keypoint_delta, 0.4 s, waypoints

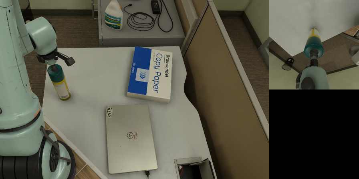R -247 701 484, 0 100 0, -17 0 -99, 0. Camera 921, 9 86 50, 99 -10 0

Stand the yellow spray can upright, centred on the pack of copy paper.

R500471500501500499501500499
